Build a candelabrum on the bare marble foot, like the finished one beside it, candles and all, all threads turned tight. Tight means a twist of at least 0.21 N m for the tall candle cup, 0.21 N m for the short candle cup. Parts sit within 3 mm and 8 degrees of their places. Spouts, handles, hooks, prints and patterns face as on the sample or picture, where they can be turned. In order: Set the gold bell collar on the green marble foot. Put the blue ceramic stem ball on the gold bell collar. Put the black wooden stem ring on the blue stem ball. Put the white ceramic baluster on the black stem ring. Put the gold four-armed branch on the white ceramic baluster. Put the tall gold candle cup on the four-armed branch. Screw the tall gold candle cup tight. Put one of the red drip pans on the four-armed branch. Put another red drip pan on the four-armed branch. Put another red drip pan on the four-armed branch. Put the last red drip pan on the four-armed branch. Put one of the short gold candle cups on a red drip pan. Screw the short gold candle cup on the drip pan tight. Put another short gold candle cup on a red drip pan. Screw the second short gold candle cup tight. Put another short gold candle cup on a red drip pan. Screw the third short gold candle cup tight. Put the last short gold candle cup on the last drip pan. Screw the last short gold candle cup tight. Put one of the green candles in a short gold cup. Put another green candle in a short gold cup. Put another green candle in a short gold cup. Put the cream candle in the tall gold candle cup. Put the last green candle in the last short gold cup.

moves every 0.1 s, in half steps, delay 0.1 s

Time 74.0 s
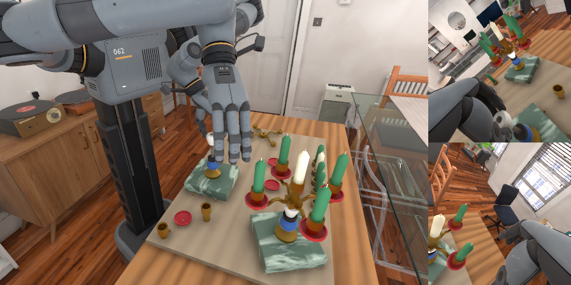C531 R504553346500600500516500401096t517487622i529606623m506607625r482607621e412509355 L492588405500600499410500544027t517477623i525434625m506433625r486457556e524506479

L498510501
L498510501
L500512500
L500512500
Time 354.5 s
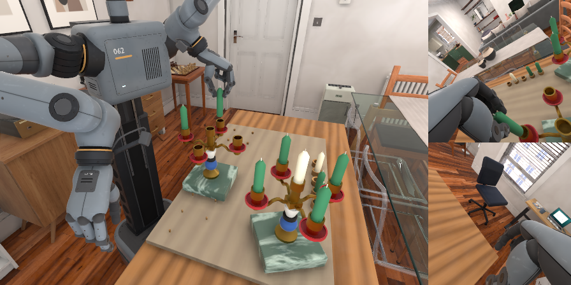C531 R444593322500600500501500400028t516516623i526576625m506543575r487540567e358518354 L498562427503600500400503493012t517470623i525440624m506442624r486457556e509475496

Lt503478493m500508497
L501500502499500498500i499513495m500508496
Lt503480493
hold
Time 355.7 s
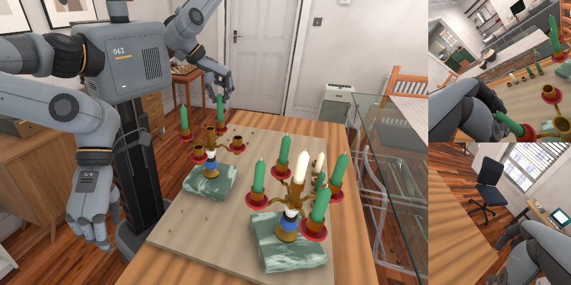C531 R444593322500600500501500400028t516516623i526576625m506543575r487540567e358518354 L498566427506600499400506493012t517469623i525440625m506442624r486457556e509475492

L499512498t502481494i499512496m500507497
L499514498t503478492i499513495m500509496
L501498502t503474490i499516494m500511495
hold
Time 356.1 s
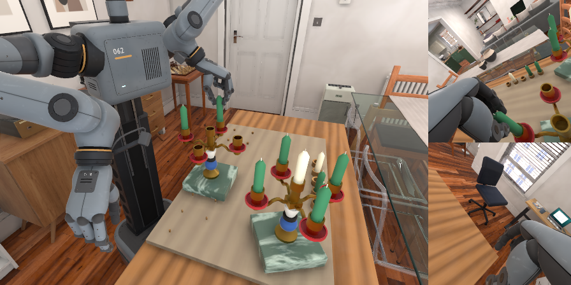C531 R444593322500600500501500400028t516516623i526576625m506543575r487540567e358518354 L498567426506600499400506493012t517469623i525440625m506442624r486457556e509476490

L503496501
hold
hold
hold
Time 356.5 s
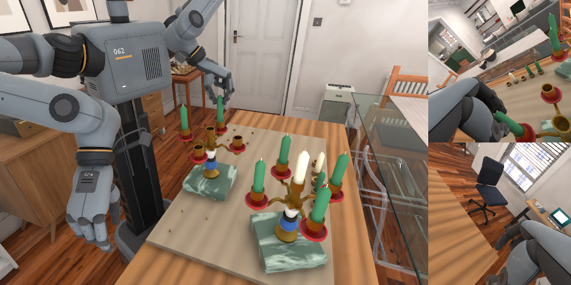C531 R444593322500600500501500400028t516516623i526576625m506543575r487540567e358518354 L498567427506600499400506493012t516469623i525440625m506442624r486457556e509476491

L500506500t505469486i498519492m500513493
L500514500t505468485m500514493
L498522501t505468485i498520491
L501530502
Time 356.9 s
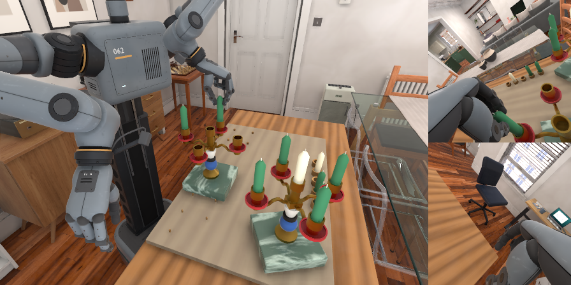C531 R444593322500600500501500400028t516516623i526576625m506543575r487540567e358518354 L498568427506600499400506493011t517468622i525440625m506442624r486457556e509476491

L500530500
L500528500
hold
Lt505468485i498519492m500515492
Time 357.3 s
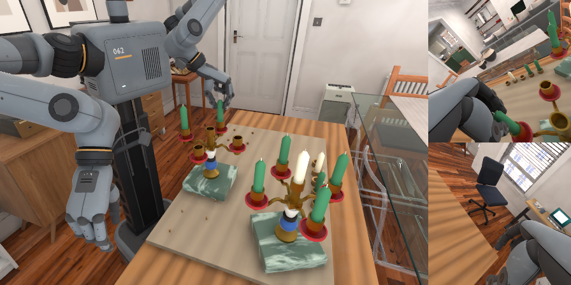C531 R444593322500600500501500400028t516516623i526576625m506543575r487540567e358518354 L498571427507600499400507493011t517468622i525439624m506442624r486457556e510477488

hold
hold
L501524502
L501530502
hold
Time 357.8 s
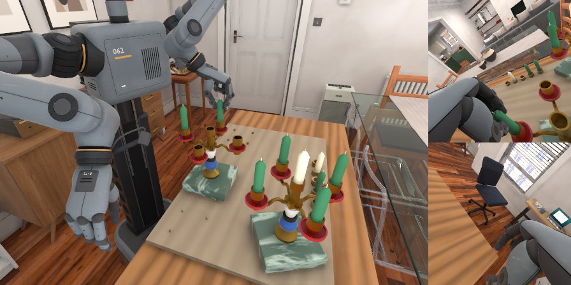C531 R444593322501600500501500400028t516516623i526576625m506543575r487540567e358518354 L498571427507600499400507493011t517467622i525439624m506441623r486457556e510477488

hold
hold
L500514500501500502500t502483495i499510497m500508497
L500500500t500499500i500500501m500501500
L500498500500500500500t500501500i500499500m500499500
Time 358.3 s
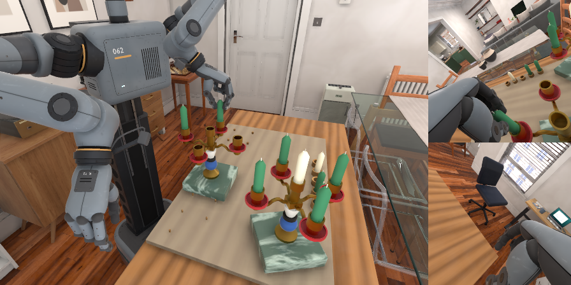C531 R444593322501600500501500400028t516516623i526576625m506543575r487540567e358518354 L498571427507600498401507493011t517467622i525438625m506441624r486457556e509477488

Lt500501500i500499500m500498500
Lt500501499i500498499m500498499
Lt500502499i500498499m500497499
Lt500509500i501491499m500490500r500501504
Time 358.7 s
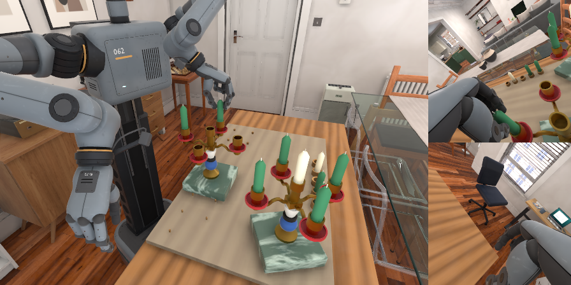C531 R444593322500600500501500400028t516516623i526576625m506543575r487540567e358518354 L498571427508600498401507493016t516470622i525436625m506438624r486457556e509477488

L500496500t500514501i501484499m500483500r500502506
L500476500t500516502i502484500m500483501r500503507
L505456497500502500500r500501506
L531458482500510500500i500497501e500492536
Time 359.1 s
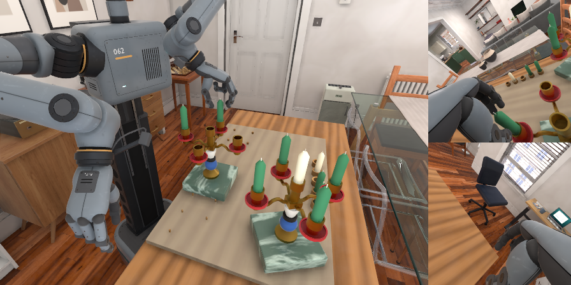C531 R444593322500600500501500400028t516516623i526576625m506543575r487540567e358518354 L498569426507600498401507493043t516482623i526422624m506423624r487459562e509476489

L560472463501516502500r500500503e509504531
L580486450501520502500e517516520
L588496444501522502500e522522511
L591500440501524502500e521524505
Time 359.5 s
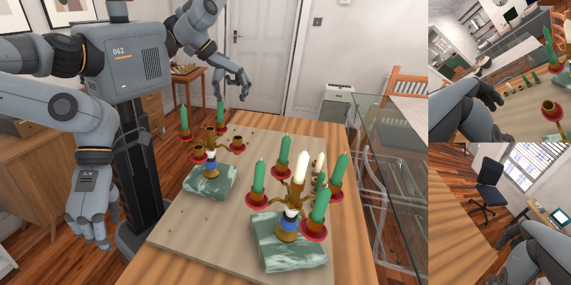C531 R444593322500600500501500400028t516516623i526576625m506543575r487540567e358518354 L509562419506600498400506504053t516488624i527419625m506419624r487460566e511477496

L589502441501524502500e520524499
L587504442498524501500e519526493
L586510445498524501500
L586522445500524500500
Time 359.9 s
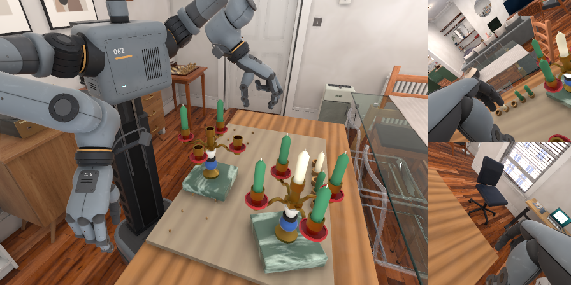C531 R444593322500600500501500400028t516516623i526576625m506543575r487540567e358518354 L529562406504600498402504521053t516488624i527419625m506419624r487460567e515482495

L584534444500524500500
L578546447501524502500
L574558451501524502500
L568566454498524501500
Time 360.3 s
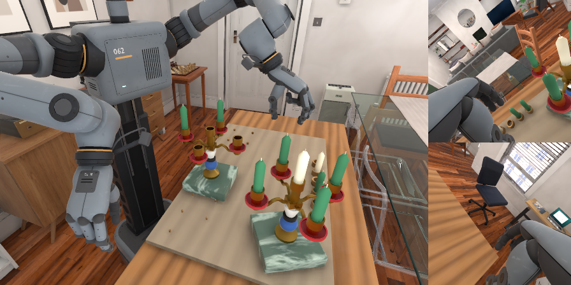C531 R444593322500600500501500400028t516516623i526576625m506543575r487540567e358518354 L547569395502600499408502538053t516488624i527419625m506419624r487460567e520491489

L563572457498524501500
L561576457500524500500
L560578458500524500500
L553576459498522501500
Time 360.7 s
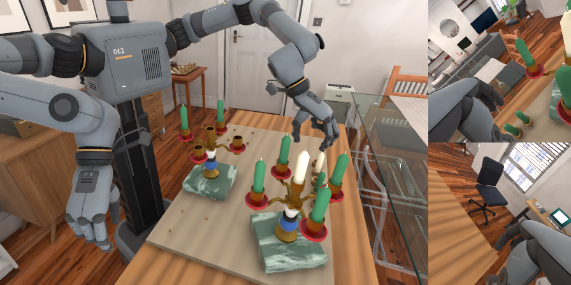C531 R444593322500600500501500400028t516516623i526576625m506543575r487540567e358518354 L562584385501600500416501554053t516488624i527419625m506419624r487460567e524506481

L548572467498518501500
L529560478498512501500
L512546489
L502524495
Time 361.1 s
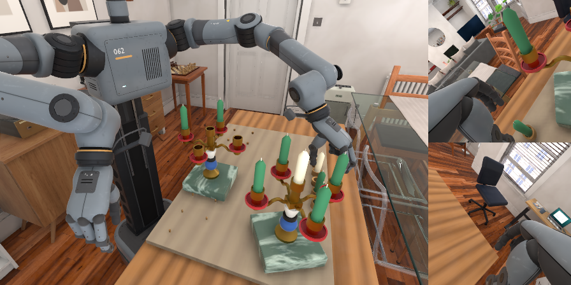C531 R444593322500600500501500400028t516516623i526576625m506543575r487540567e358518354 L572599379499600500424499565053t516488624i527419625m506418624r487460567e525522474

L499508498499500498500
hold
hold
hold
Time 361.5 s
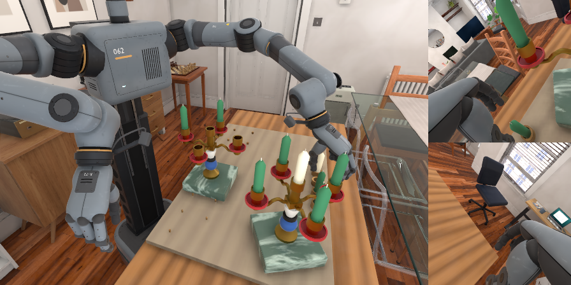C531 R444593322500600500501500400028t516516623i526576625m506543575r487540567e358518354 L572602378500600500425500566053t516488624i527419625m506418624r487460567e524525473

hold
L499524498500506500500t500494500i500505500m500505500
L500548496500510500500t500488500i499511500m500511500
L500558496500510500500t500488500i499512500m500512500
L503550496500506500500t500489500i499513500m500512501
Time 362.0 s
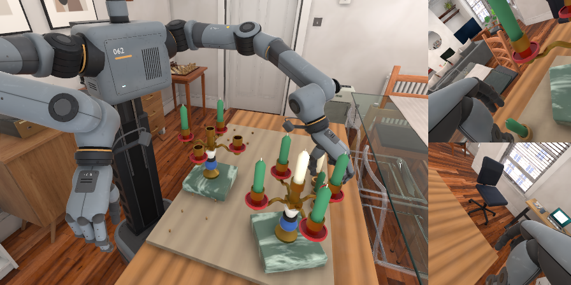C531 R444593322500600500501500400028t516516623i526576625m506543575r487540567e358518354 L572607378500600500427500569044t516483624i526423625m506423624r487460567e524529472

L501534497t501490500i499513500m500512500
L500518500500502500500t500490500i499507500m500511500
Lt500492500i499506500m500506500
Lt500500499i500503499m500501499
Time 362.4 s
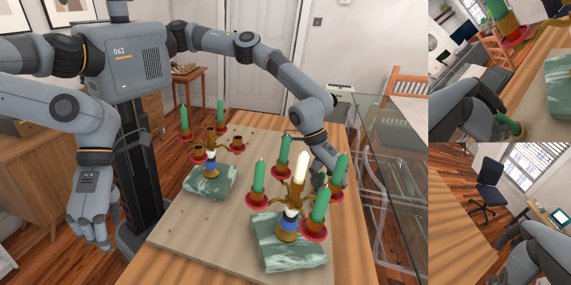C531 R444593322500600500501500400028t516516623i526576625m506543575r487540567e358518354 L572615377500600500430500571016t517471624i525438625m506438625r487460567e523535470

Lt502488496i499510497m500506497r500500499
Lt503476490i499515494m500512494r500500497
Lt503473489
Lt503472489i499516494m500512494r500500497
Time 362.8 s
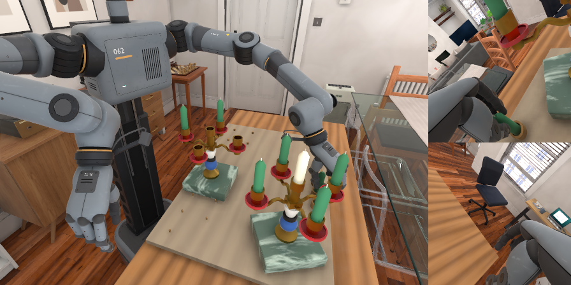C531 R444593322500600500501500400028t516516623i526576625m506543575r487540567e358518354 L572616377500600500430500571013t517469623i525440625m506440624r487460566e523535470

Lm500513494r500500497
Lt504474490r500500497
L500496500t504475491i499515495m500512495r500500497
L500480500t504477491i499514495m500511495r500500497
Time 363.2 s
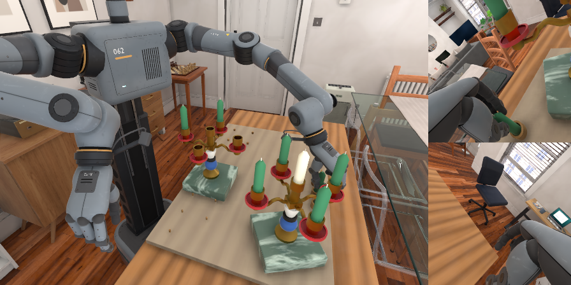C531 R444593322500600500501500400028t516516623i526576625m506543575r487540567e358518354 L572616377500600500430500571012t516468623i525441625m506440624r487460562e523535470

L497460499t503478492i499513495m500510495
L492446502t503480493i499512495m500509496r500499498
L486436503t502482494i499511496m500508496r500499498
L468424503m500508497e506432520
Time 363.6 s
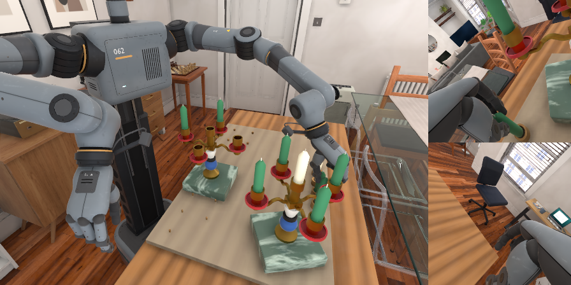C531 R444593322500600500501500400028t516516623i526576625m506543575r487540567e358518354 L572608377500600500430500571012t517469623i525441625m506440624r487459559e524530472

L448414504501498502500r500499499
L440408506
L438408507500498500500
L441408508
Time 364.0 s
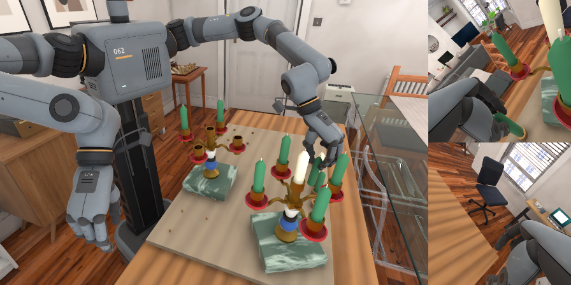C531 R444593322500600500501500400028t516516623i526576625m506543575r487540567e358518354 L562590378500600500429500570012t517469623i525440625m506440624r487458557e525514477

L441408508501498502500
L436410506
L429416507503498501500
L420428507
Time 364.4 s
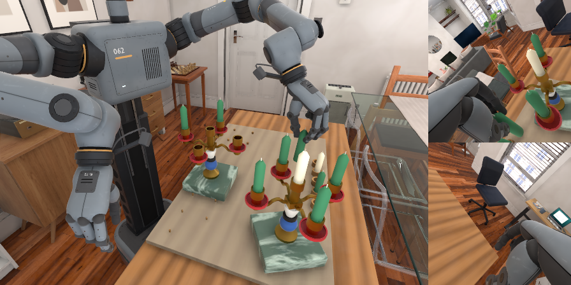C531 R444593322500600500501500400028t516516623i526576625m506543575r487540567e358518354 L549570379500600499428500569012t517469623i525440625m506440624r487458557e523501483

L410440508500498500500e478450509
L401462508e475454504
L395482509501498502500
L391496511
